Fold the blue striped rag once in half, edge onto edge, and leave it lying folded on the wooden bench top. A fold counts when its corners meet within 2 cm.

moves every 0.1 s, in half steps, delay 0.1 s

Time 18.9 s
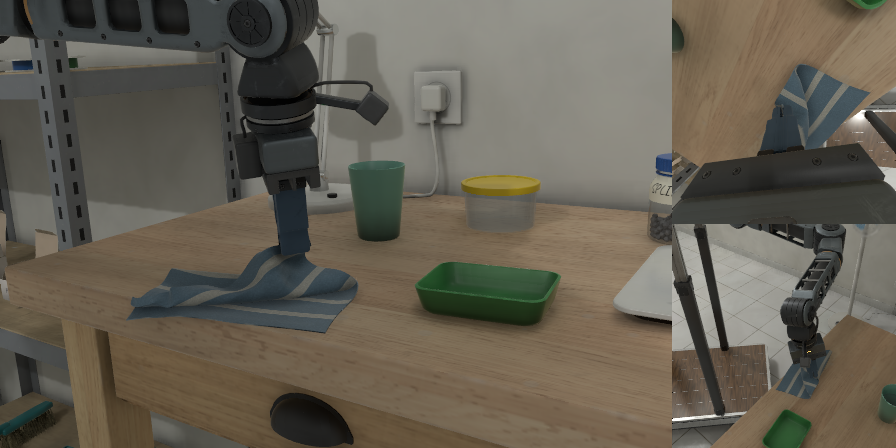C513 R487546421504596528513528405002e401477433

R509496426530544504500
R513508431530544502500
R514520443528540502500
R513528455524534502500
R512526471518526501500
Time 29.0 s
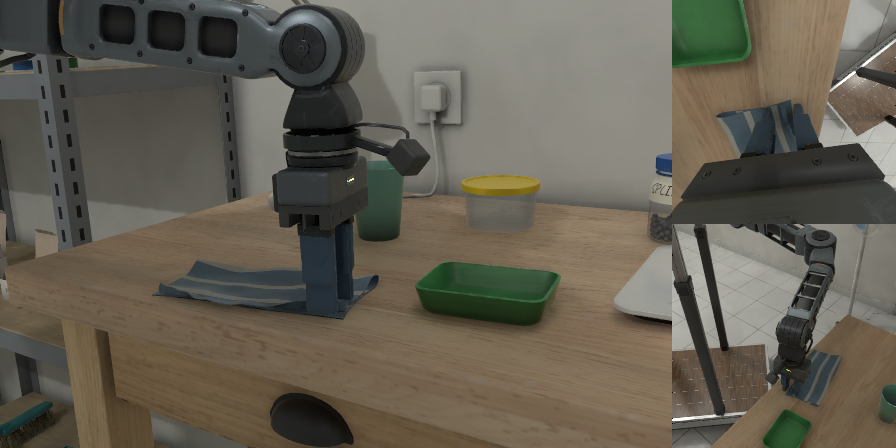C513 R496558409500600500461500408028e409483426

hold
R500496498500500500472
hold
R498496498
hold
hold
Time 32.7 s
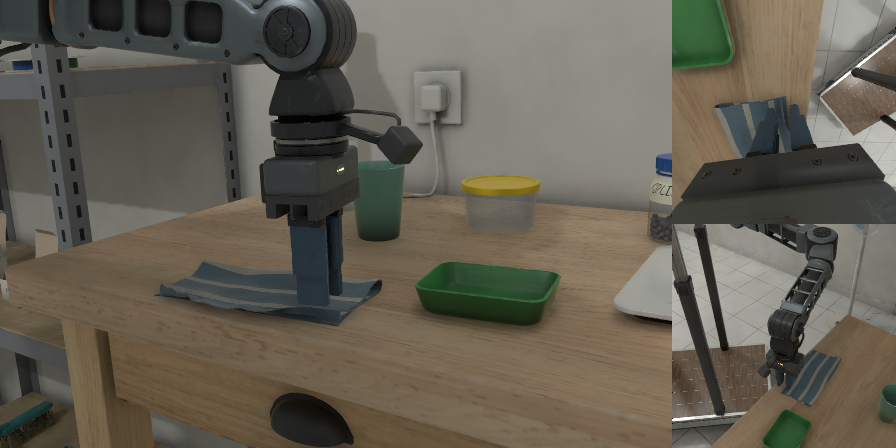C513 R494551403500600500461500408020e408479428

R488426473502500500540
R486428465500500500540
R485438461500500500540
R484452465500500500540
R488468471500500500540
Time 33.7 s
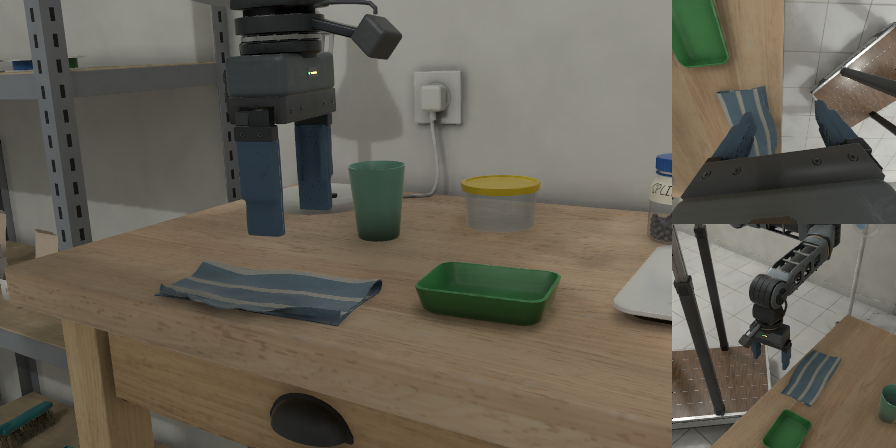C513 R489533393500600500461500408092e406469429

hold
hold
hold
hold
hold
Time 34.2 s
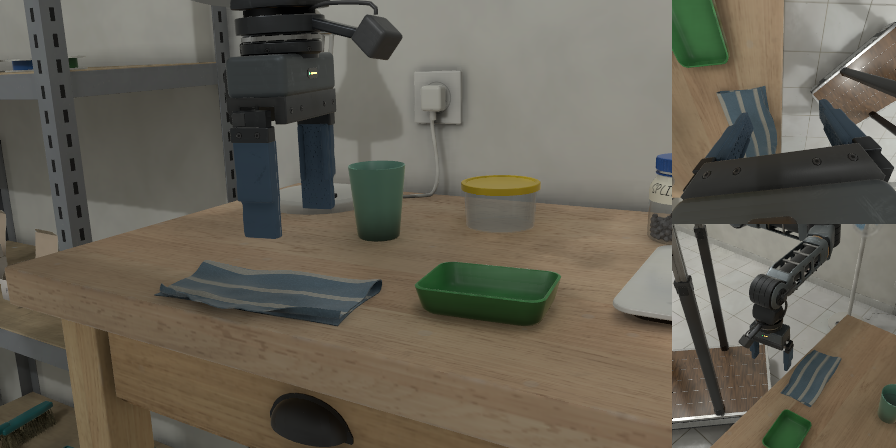C513 R489533393500600500461500408094e407469429

hold
hold
hold
hold
hold
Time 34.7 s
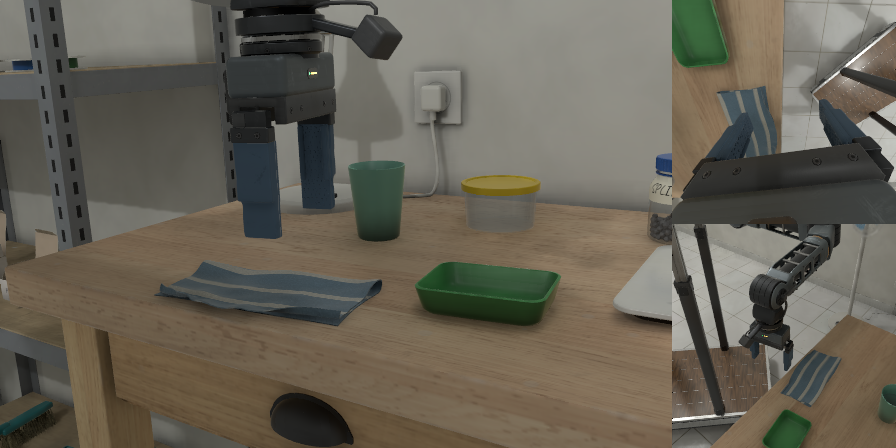C513 R489533393500600500461500408094e407469429

done
